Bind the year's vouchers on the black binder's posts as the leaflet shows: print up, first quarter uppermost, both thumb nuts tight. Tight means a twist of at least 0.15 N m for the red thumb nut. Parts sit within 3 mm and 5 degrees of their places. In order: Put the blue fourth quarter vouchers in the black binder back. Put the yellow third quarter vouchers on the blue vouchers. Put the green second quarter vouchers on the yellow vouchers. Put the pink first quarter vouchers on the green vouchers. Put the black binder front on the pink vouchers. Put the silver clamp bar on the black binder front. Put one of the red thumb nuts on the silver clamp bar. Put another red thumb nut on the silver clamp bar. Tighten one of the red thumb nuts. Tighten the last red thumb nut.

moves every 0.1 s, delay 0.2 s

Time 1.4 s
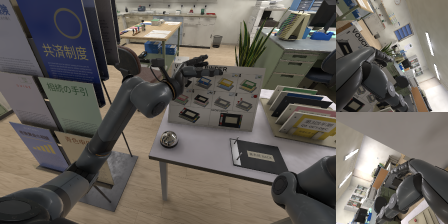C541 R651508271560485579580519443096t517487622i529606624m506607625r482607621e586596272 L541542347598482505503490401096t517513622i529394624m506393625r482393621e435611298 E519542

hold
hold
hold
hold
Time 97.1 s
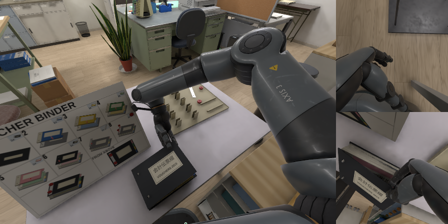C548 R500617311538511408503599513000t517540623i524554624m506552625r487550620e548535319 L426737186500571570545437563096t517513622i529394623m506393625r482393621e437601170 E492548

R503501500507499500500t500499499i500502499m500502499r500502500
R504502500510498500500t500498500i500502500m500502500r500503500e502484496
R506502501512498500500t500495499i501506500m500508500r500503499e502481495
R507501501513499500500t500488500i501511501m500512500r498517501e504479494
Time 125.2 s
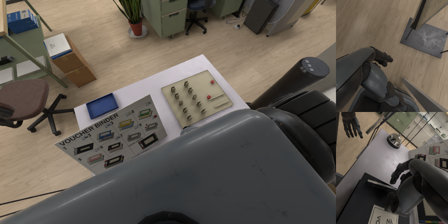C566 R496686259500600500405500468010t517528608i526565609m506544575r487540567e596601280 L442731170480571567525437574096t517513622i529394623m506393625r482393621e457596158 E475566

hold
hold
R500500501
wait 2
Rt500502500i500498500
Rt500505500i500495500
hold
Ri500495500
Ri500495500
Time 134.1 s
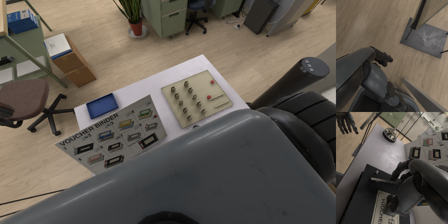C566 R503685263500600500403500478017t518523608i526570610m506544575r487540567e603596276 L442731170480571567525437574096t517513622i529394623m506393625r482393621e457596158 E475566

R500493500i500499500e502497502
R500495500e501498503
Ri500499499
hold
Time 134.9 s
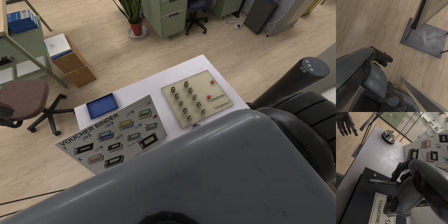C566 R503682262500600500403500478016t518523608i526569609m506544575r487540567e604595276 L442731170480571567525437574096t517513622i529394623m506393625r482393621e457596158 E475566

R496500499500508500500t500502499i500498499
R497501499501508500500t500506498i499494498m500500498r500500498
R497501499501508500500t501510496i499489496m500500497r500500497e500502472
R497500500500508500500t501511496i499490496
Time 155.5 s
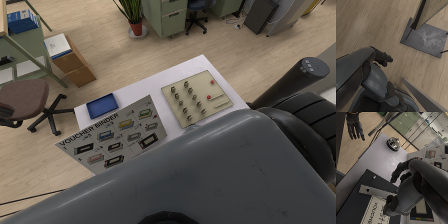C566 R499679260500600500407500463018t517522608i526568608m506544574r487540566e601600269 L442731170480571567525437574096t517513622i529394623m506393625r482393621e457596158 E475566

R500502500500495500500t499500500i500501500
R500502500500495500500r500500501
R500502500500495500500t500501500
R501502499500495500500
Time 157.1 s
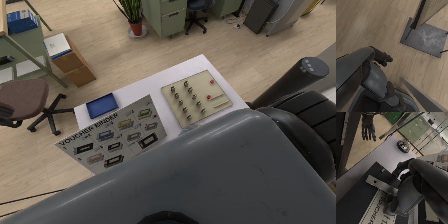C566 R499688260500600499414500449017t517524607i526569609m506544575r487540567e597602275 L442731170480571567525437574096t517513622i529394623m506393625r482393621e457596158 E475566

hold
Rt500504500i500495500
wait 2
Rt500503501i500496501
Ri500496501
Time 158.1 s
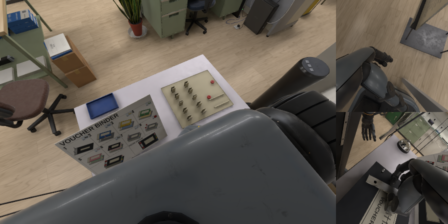C566 R499688261500600499414500449008t517528607i525561609m506544575r487540567e596603275 L442731170480571567525437574096t517513622i529394623m506393625r482393621e457596158 E475566

Rt500499500i500499499
Rt500502499i500497498m500499498r500500497
Rm500500497
Rt501504499r500500497
Ri500496499m500500497r500500497
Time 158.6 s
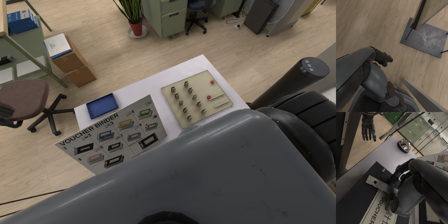C566 R499688260500600499414500449005t517529607i525558609m506544574r487540566e597603275 L442731170480571567525437574096t517513622i529394623m506393625r482393621e457596158 E475566

hold
Rm500500497r500500497
hold
R500500500i500496498m500500497r500500497
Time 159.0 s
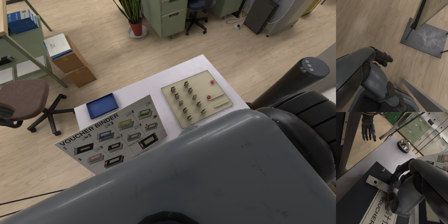C566 R499688261500600499414500449005t517530607i525558609m506544570r487540562e596603275 L442731170480571567525437574096t517513622i529394623m506393625r482393621e457596158 E475566

R499497501
R499494501500501500500t500503499m500500497r500501498
R498492501
R497493499500503500500
R494493498500506500500e501501494
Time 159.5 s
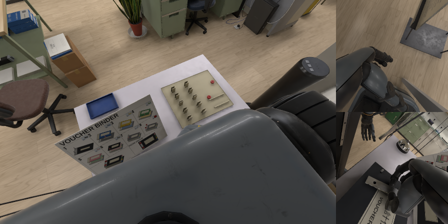C566 R499686261500600499414500449005t517530607i525558609m506544567r487540559e597602275 L442731170480571567525437574096t517513622i529394623m506393625r482393621e457596158 E475566

R492494497500508500500e500502491
R491496496500510500500e499504486
R491498496500510500500e498504483
R492500497500508500500
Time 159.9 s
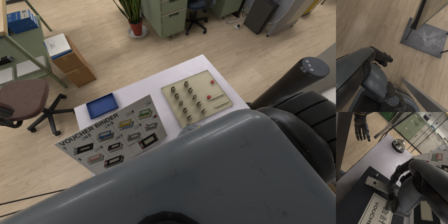C566 R496683260500600499410500456005t517530607i525558609m506544566r487541558e597603272 L442731170480571567525437574096t517513622i529394623m506393625r482393621e457596158 E475566

R494501498500506500500
R496501499
R498501499500502500500
hold
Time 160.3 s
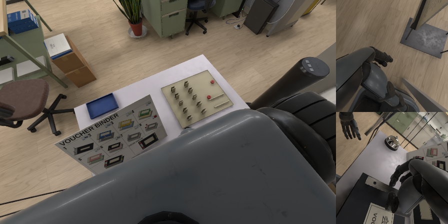C566 R493683258500600499405500468005t517530607i525558609m506544566r487541558e596604266 L442731170480571567525437574096t517513622i529394623m506393625r482393621e457596158 E475566

R500500500
hold
hold
R500500499
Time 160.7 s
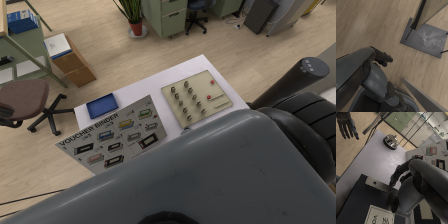C566 R492684258500600499405500470005t517530607i525558609m506544566r487541558e596605265 L442731170480571567525437574096t517513622i529394623m506393625r482393621e457596158 E475566

R501500498
R501500497
R500501497
hold
R500500499
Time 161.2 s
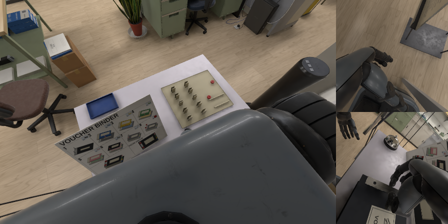C566 R493684257500600499405500470005t517530607i525558609m506544566r487541558e596604264 L442731170480571567525437574096t517513622i529394623m506393625r482393621e457596158 E475566

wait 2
R500500501
R500501502
hold
R499501501
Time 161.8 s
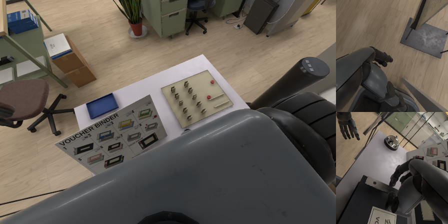C566 R493684257500600499405500470005t517530607i525558609m506544566r487541558e596605264 L442731170480571567525437574096t517513622i529394623m506393625r482393621e457596158 E475566

R499501500
R499501499
R499502500
hold
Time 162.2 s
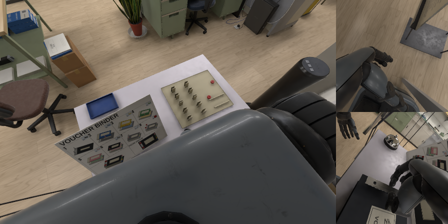C566 R492684257500600499405500470005t517530607i525558609m506544566r487541558e596605264 L442731170480571567525437574096t517513622i529394623m506393625r482393621e457596158 E475566

R500501500
hold
R500501500
hold
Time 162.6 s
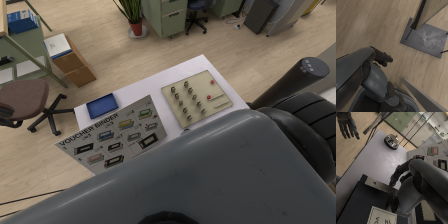C566 R492685257500600499405500470005t517530607i525558609m506544566r487541558e595605264 L442731170480571567525437574096t517513622i529394623m506393625r482393621e457596158 E475566

hold
R500501501
R500502501
R500503500
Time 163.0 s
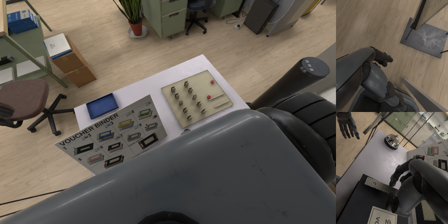C566 R492685257500600499405500470005t517530607i525558609m506544566r487541558e595605264 L442731170480571567525437574096t517513622i529394623m506393625r482393621e457596158 E475566

R500503500
hold
hold
hold
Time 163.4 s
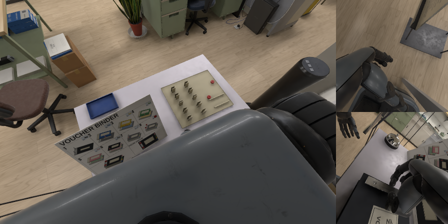C566 R492686257500600499405500470005t517530607i525558609m506544566r487541558e595605264 L442731170480571567525437574096t517513622i529394623m506393625r482393621e457596158 E475566

R500502500
R500503500
R500504500
R500504500
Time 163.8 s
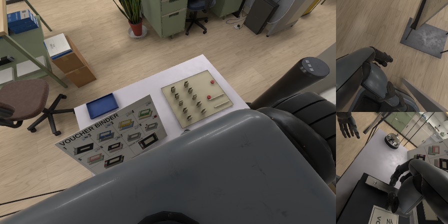C566 R492686257500600499405500470005t517530607i525558609m506544566r487541558e595605264 L442731170480571567525437574096t517513622i529394623m506393625r482393621e457596158 E475566

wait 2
Rt501501500i500498499
Rt500500501i500499500
Rt500499500i500501500
Rt500498500i500502500
Rt500497500i500503500
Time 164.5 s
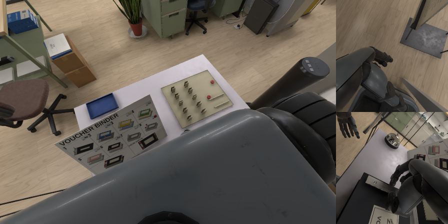C566 R492687257500600499405500470005t517530607i525559609m506544566r487541558e595605264 L441731170480571567525437574096t517513622i529394623m506393625r482393621e457596158 E475566

Rt500496501i500503500
Rt500493501i501508500m500500503r500499503
Rt500496500m500500506r500499505
R500500500t500499500m500499507r500499506
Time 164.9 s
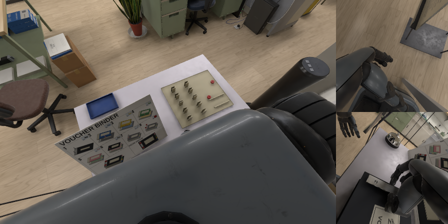C566 R492688257500600499405500470009t517527607i525561609m506544566r487541558e595606264 L442731170480571567525437574096t517513622i529394623m506393625r482393621e457596158 E475566

Rm500500506r500500505
hold
Rr500500502
Rm500500501
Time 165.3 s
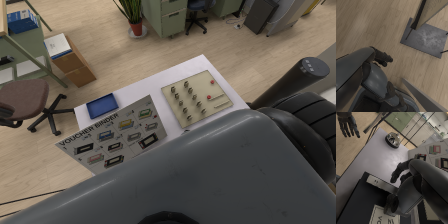C566 R492688257500600499405500470016t517524607i526568609m506543573r487540564e595606264 L442731170480571567525437574096t517513622i529394623m506393625r482393621e457596158 E475566

Rr500500501
R500499500
R500497500
R500494500
R500490500
R501487500e505496501
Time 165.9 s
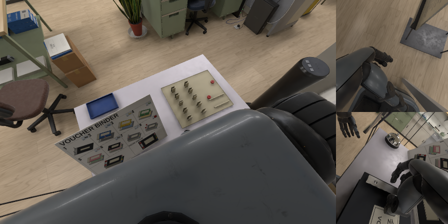C566 R492687257500600499405500470015t517524607i526568609m506544574r487540567e595606264 L442731170480571567525437574096t517513622i529394623m506393625r482393621e457596158 E475566

R500485500e505496502
R500485500
R500487500
R500491500
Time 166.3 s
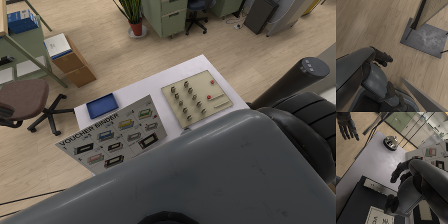C566 R492682257500600499405500470015t517524607i526568609m506544574r487540567e596604264 L442731170480571567525437574096t517513622i529394623m506393625r482393621e457596158 E475566

hold
hold
hold
R501503500t500505500i499495500
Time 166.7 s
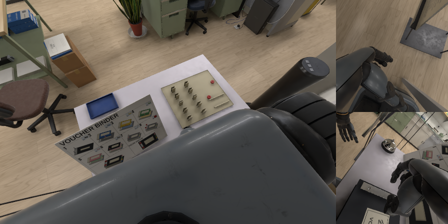C566 R492678257500600499405500470015t517524607i526568609m506544574r487540567e597603264 L442731170480571567525437574096t517513622i529394623m506393625r482393621e457596158 E475566

R503505499501500501500
R502507499
R501508499i499495500
R499507500t500501500i499495500
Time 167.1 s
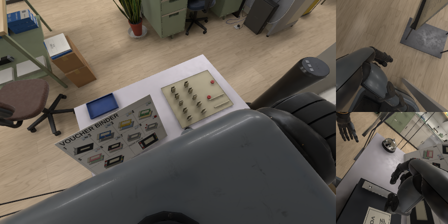C566 R493679257500600500405500470010t517528607i526564609m506544574r487540567e598603263 L442731170480571567525437574096t517513622i529394623m506393625r482393621e457596158 E475566

R500508501t500501500
R500507500t500503500i499495500
R500506500t500503500i499495500
R500505500t500503500
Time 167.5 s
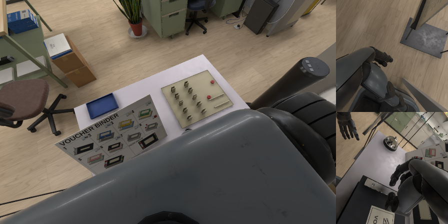C566 R493683257500600500405500470005t517530607i525559609m506544574r487540567e597604263 L442731170480571567525437574096t517513622i529394623m506393625r482393621e457596158 E475566

R500503500t500504500i499495500
R500502500t500504500i499495500
R500502500t500504500
R500503500t500504500
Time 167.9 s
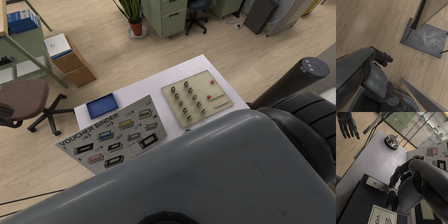C566 R493685257499600500405499470000t517533608i524553609m506544574r487540567e596604264 L442731170480571567525437574096t517513622i529394623m506393625r482393621e457596158 E475566

Rt500504500
R499502500t500505500
R499502500t500505500
R500503500t501501499i500498499
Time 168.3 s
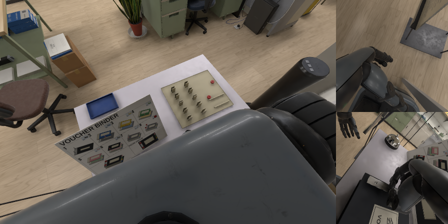C566 R493686257499600500405499470000t517538608i524550609m506544574r487540567e596604264 L442731170480571567525437574096t517513622i529394623m506393625r482393621e457596158 E475566

Rt501506496i499493495m500500498r500500498
R500504500t502512493i499487491m500500497r500500497
R500504500t503516491i499485489
Rm500500497r500500497
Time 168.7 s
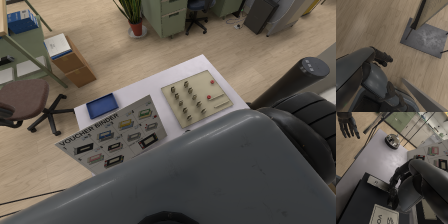C566 R493686257499600500405499470000t517539606i524549608m506544574r487540566e596605264 L441731170480571567525437574096t517513622i529394623m506393625r482393621e457596158 E475566

Rt504515492m500500497r500500497
Rm500500497
Rt505514493i499488491m500500497r500500497
Rt505512494i499490493m500500497
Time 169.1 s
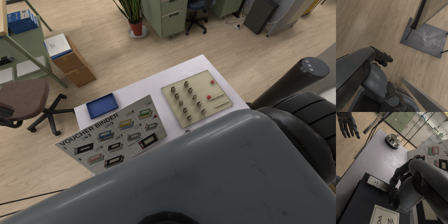C566 R493686257499600500405499470000t515542605i524547607m506544570r487540562e596605264 L442731170480571567525437574096t517513622i529394623m506393625r482393621e457596158 E475566

Rm500500497r500500497
Rt505511495i500491494m500500497r500501498
R500502500m500501498
Rr500502499
R500502500
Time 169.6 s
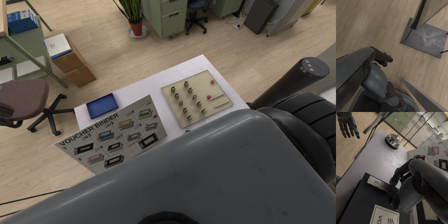C566 R493686257499600500405499470000t515542605i524547607m506544565r487541558e596605264 L442731170480571567525437574096t517513622i529394623m506393625r482393621e457596158 E475566

R499502500t504510495i499492494r500501500
Rm500500501
hold
Rt505511495i499491494
Rt505512494i499490493
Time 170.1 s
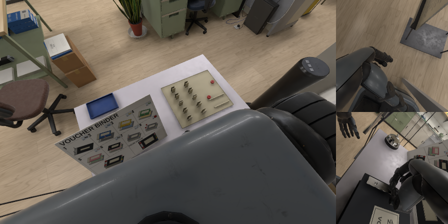C566 R492686257499600500405499470000t515542605i524547607m506545565r487542558e595605263 L442731170480571567525437574096t517513622i529394623m506393625r482393621e457596158 E475566

hold
Rt504511495i499491494
hold
R501502500
R502502500t504510495
R502502499t504509496i499492495
R502503499r500500501e501500503
R502501499t504508497i499493496m500500501
Rt504507497i500494496r500499501
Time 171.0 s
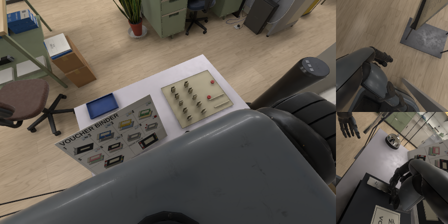C566 R493687256499600500405499470000t515542606i524548608m506545565r487542558e596605263 L442731170480571567525437574096t517513622i529394623m506393625r482393621e457596158 E475566

Ri500495496r500499501
Rt504506497i500495496m500499501r500499501
Rt504509496i500493495
Rt504512493i499489492
Rt504513493m500500499r500501499
Rt504511494i499490493
Rt504508496i500493495
Rt504507497
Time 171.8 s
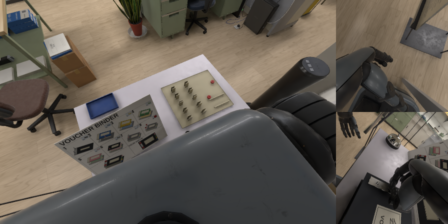C566 R493687256499600500405499470000t515543606i524548608m506544566r487542559e596605264 L442731170480571567525437574096t517513622i529394623m506393625r482393621e457596158 E475566

Rt504507496m500500501r500500501
Rt504508496i499492495
Rt504509495i499492494
Rm500500499r500500499
Rt503505497i500495496m500500497r500501497
Rt503502498i500498498
Rt502498500i500501500m500500497
Ri500501500m500501500
Rt501499500i500501500m500500502r500499502
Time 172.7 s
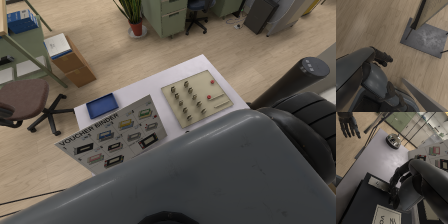C566 R493687256499600500405499470000t515541606i524549608m506544564r486543557e596605264 L442731170480571567525437574096t517513622i529394623m506393625r482393621e457596158 E475566

R500498500t502506497i500495497m500500504r500498503
R500495500t502510495i499492494
R501489500t502502498i500499498m500500503r500499503
R500482500t501488502i501515502m500500505r500499505
R500478500t500479502i502521502m500500507r500499506
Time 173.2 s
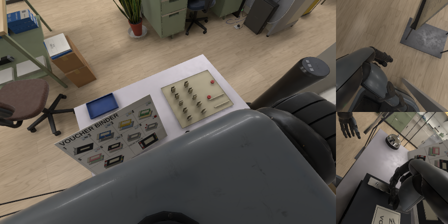C566 R493686256499600500405499470000t516541606i524549607m506544567r487541559e596604264 L442731170480571567525437574096t517513622i529394623m506393625r482393621e457596158 E475566

R501478500t500480503i502523502r500499505e506494500
R501485500t501487501i501513500r500500503
Rt502494500
Rm500500501
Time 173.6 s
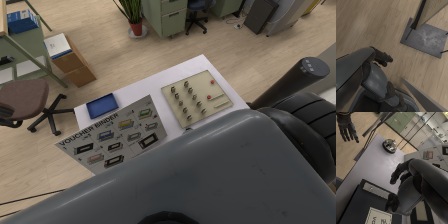C566 R493677256499600500405499470015t516525608i526568609m506544574r487540565e599602263 L442731170480571567525437574096t517513622i529394623m506393625r482393621e457596158 E475566

hold
Rt500499500
Rt500498503i500504505m500500504
Rt499490511i501514513m500502520
Rt499478515i502525515m500523541
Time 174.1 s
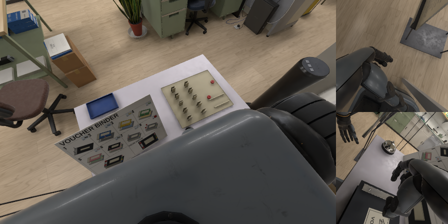C566 R493676256499600500405499470023t518519608i526574609m506544575r487540566e599602263 L442731170480571567525437574096t517513622i529394623m506393625r482393621e457596158 E475566

Rt500473511i502527509m500555544
Rt500478504m500554529
Rm500542509
Rt500495499m500520500
